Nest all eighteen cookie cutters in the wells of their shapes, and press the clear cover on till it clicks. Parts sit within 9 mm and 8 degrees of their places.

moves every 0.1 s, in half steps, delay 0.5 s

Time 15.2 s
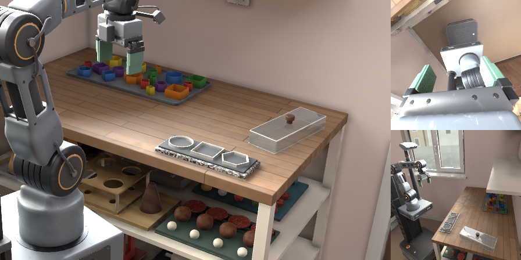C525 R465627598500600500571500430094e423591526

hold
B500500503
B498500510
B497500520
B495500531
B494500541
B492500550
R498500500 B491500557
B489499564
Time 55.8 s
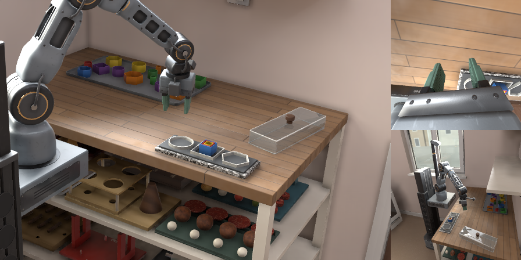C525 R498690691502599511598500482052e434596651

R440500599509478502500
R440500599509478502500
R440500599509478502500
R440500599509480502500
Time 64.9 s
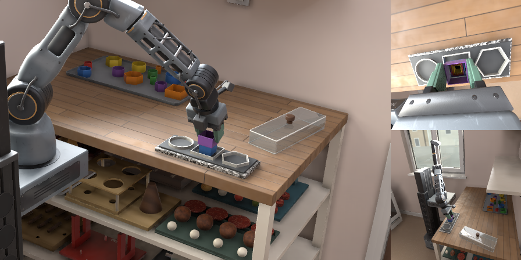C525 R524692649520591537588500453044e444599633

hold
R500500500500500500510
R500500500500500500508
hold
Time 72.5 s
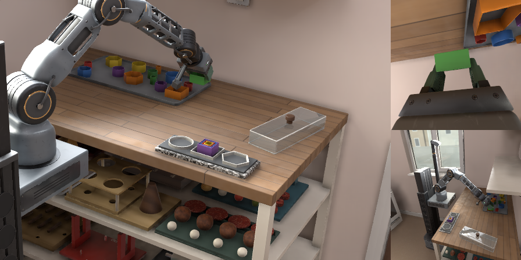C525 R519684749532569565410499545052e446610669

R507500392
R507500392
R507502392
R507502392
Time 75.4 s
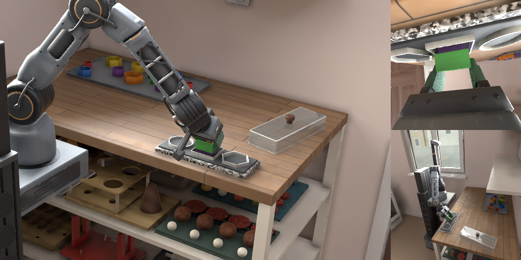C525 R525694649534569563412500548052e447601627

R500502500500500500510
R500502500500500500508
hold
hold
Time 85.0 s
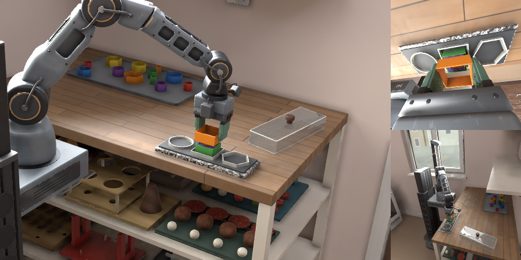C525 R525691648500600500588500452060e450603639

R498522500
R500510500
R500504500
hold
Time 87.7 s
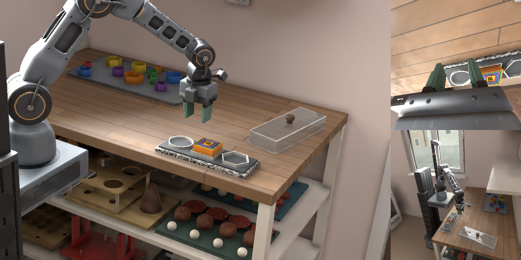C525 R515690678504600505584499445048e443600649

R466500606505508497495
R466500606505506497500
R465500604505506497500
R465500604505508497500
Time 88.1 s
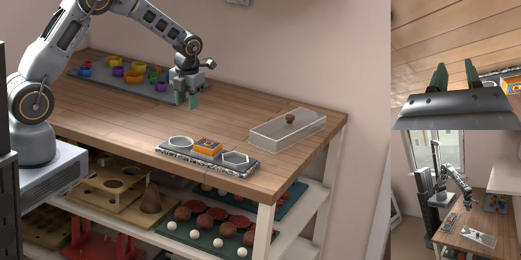C525 R507690700507599508581499441038e440600657

R463500604507508496500
R466500606507508496500
R466500606505506495500
R465500604505506495500
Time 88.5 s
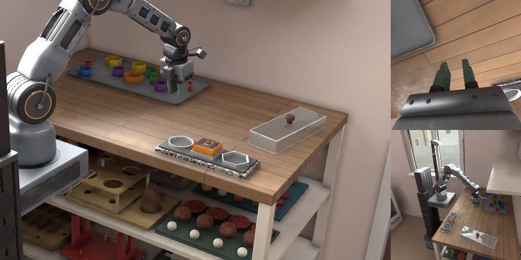C525 R500690723510599511577499436028e438603666

R465500604505508497500
R466500606505508497500
R468504599505506495500
R471510584505506495500
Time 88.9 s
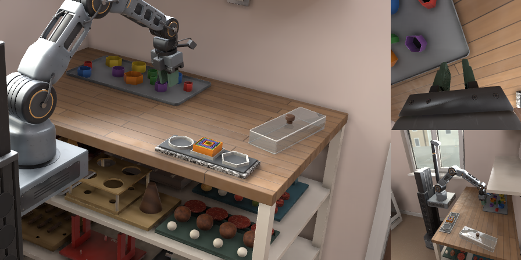C525 R492690746513598515573500432028e437609677

R479516562
R487520542504502499500
R493514524502502500500
R498506511
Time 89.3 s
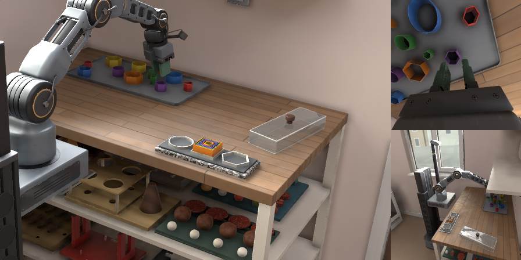C525 R485690768517597516569500428028e435620689

hold
R500502500
hold
hold
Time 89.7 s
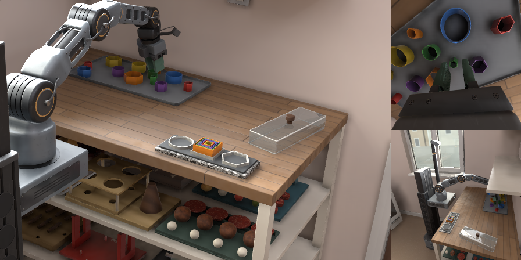C525 R480693782520596518567500426028e433632698

R502504500502510498500
R502506500503520495500
R502508500503524495500
R502508498503524495500
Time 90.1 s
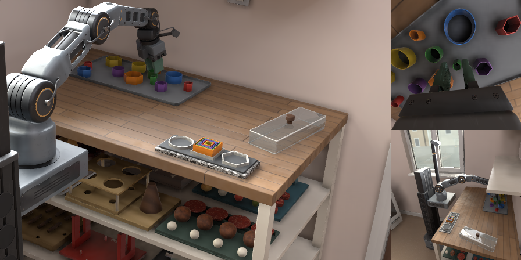C525 R480694784520596518567500425028e433634699

R502510498503526495500
R502512500503524495500
R502524500502514498500
R500532500500504500495
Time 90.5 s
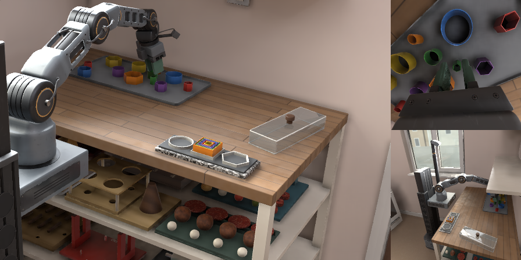C525 R480695784524596517559500419028e433634699

R500526500
R500514500500500500495
hold
hold
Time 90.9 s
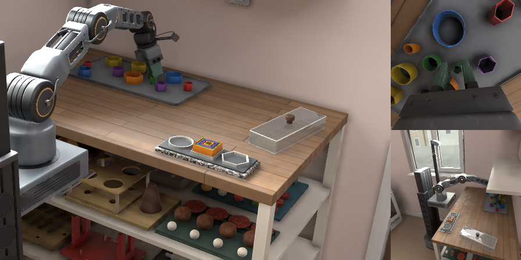C525 R480698783530594515544500410028e432635700

R500500500500500500495
hold
R500500500500500500495
hold
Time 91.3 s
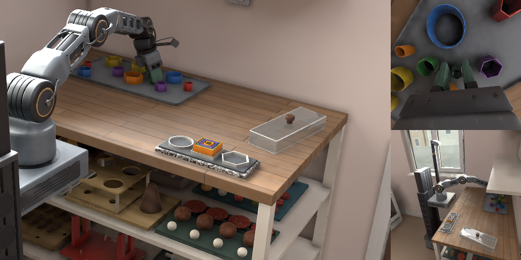C525 R480702783530594514544500410023e432637701

R500500500500500500495
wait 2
R500478500
R502458498
R505446487500500500504
R510450473
R522456452
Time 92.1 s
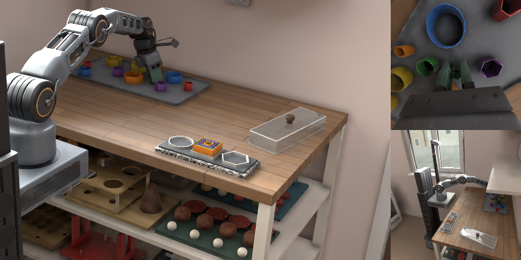C525 R480702783530594514543500410020e432637701

R532462430500498500500
R540470411
R544476400
R545488396498498500500
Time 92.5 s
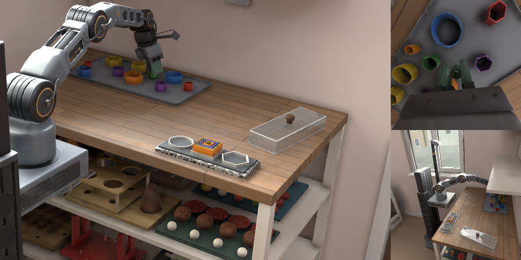C525 R481694782530594514544500410020e432633699

R545496396
R547500396500498500500
R547500396
R546498394
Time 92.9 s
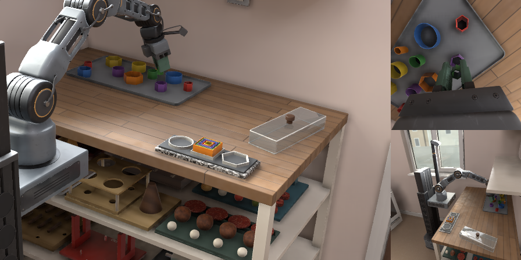C525 R488687766530594515544500410020e433619689

R547498396498498500500
R547500396
R547500396
R545500396500498500500
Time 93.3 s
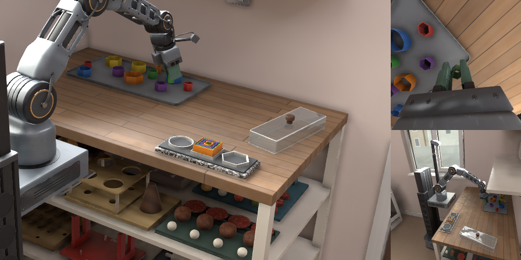C525 R498686743529594516546500411020e434607676

R546500394
R547500396
R547500396498498500500
R547500396
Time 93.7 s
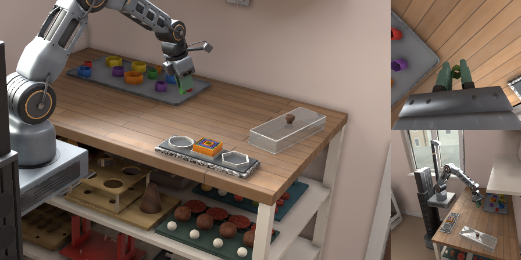C525 R508686721529594516547500412020e436601664

R547500396
R545500396500498500500
R545500396
R547502396
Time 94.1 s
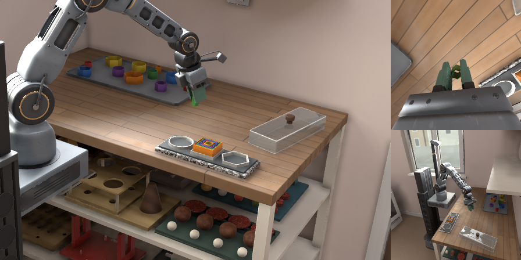C525 R517686698529594516548501412020e438598655

R547500396498498500500
R547500396
R545500398
R540506411
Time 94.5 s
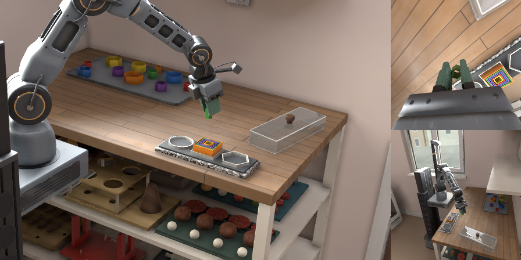C525 R527686676528594517550501413020e441598647

R533510425500498500500
R523516448
R515516468
R507512486
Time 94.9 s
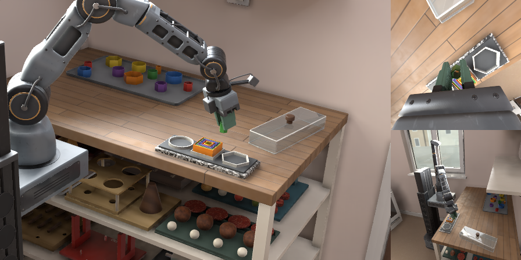C525 R537686653528595517551501414020e447600639

R503504495
R500502498
hold
R500500500
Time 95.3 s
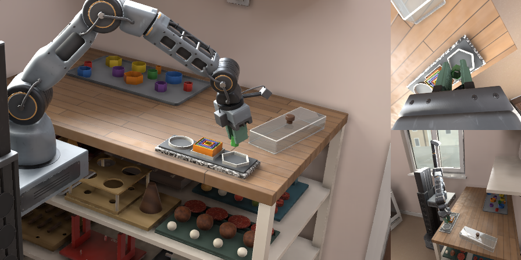C525 R543688639527595517552501414020e452604633

hold
hold
R500506500
R502514500
R502532500498500498500
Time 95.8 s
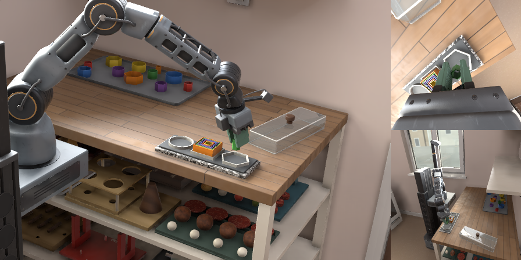C525 R544689638528595517552500414020e454605632

R502544500
R500538502
R498524500
R498510500
hold
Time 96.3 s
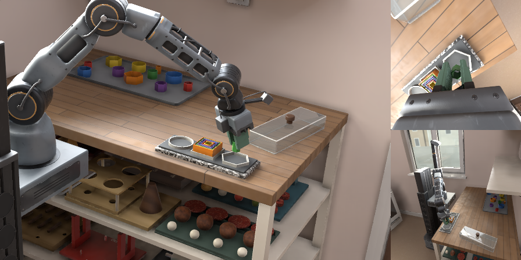C525 R544691638528595517552500414020e454606632

hold
R500500500500500500510
R500500500500500500508
hold
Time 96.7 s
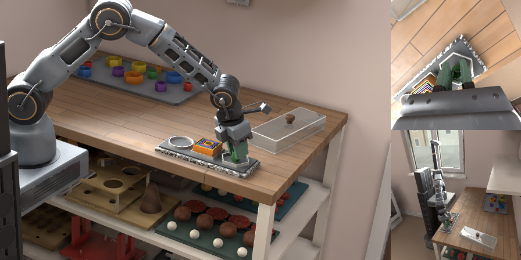C525 R544698638528595516552499414020e457608632

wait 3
R500488500
R500468500
R499458506502498500508
R498462517502496500500
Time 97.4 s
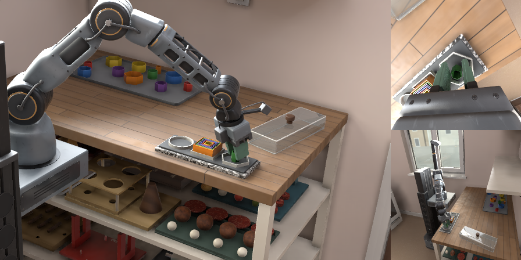C525 R544699638528595516552499414028e457608632

R492476539500494500500
R485488563500490500500
R479498582500486500500
R476500597502484498500
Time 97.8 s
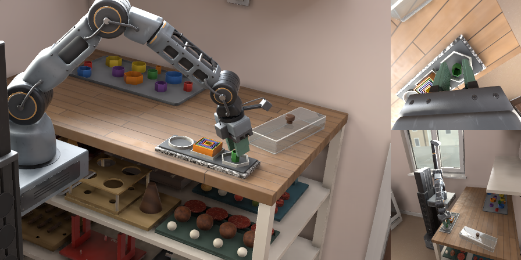C525 R544694638528594516552499414028e456607632

R474500604502484498500
R472500606502484498500
R472500606502482500500
R472500606504482499500
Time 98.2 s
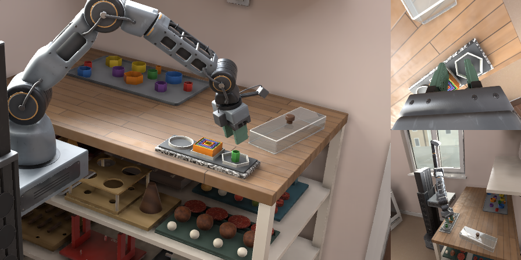C525 R542690648527594519557500418036e453605635

R474500606504482499500
R474500606502482498500
R473500608502482498500
R473498608504484499500
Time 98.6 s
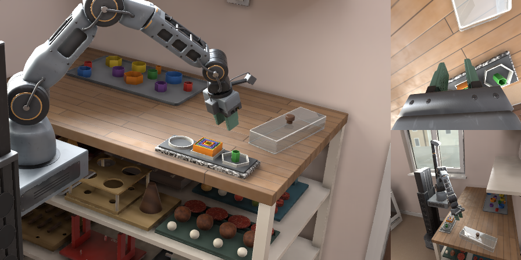C525 R536690670526594522566499425036e450603643

R472498606504484499500
R474500606502482500500
R472500606502482500500
R475500608504482499500
